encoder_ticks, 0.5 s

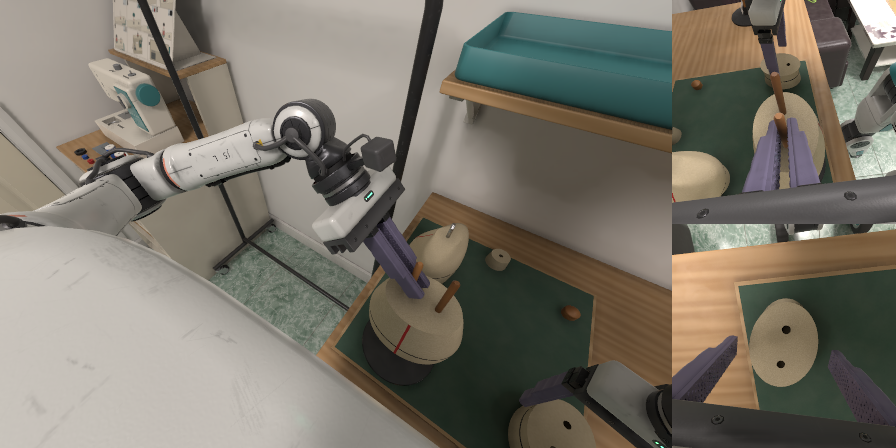R joints 85 60 -105 128 -104 77 -93, 342 -232 94, 1 0 -100, 28 96 0, 112. L joints 49 52 -46 127 -84 71 -28, 350 50 245, -2 -71 -70, -100 4 0, 9. Torso joints 401. Base. Camera 135 43 587, 55 36 -75, 55 -83 0
3019,2725,856,3501,864,2920,986,112,2600,2635,1526,3496,1097,2858,1724,9,401,0,0,2048

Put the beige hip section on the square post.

2967,2711,834,3467,813,2874,983,112,2600,2635,1526,3496,1097,2858,1724,30,401,0,0,2048
